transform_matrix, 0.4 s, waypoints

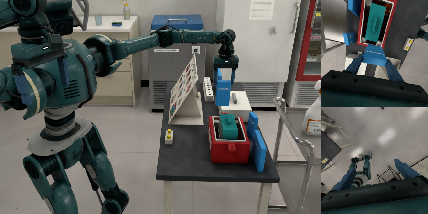R 345 -335 571, 0 0 -100, 0 -100 0, 110. L 505 520 302, 0 0 -100, -90 -43 0, 65. Base. Camera 939 -801 880, -45 76 -46, 87 50 -2
right matrix: 1.000 0.000 0.001 0.345 0.000 -1.000 0.000 -0.335 0.001 0.000 -1.000 0.571; gripper: 0.110
left matrix: 0.435 -0.901 0.002 0.505 -0.901 -0.435 -0.004 0.520 0.005 0.000 -1.000 0.302; gripper: 0.065
base: 0.000 0.000 0.000

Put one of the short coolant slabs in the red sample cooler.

right matrix: 1.000 0.000 0.000 0.345 0.000 -1.000 0.000 -0.335 0.000 0.000 -1.000 0.571
left matrix: 0.434 -0.901 0.007 0.528 -0.901 -0.434 0.001 0.523 0.002 -0.007 -1.000 0.275; gripper: 0.058
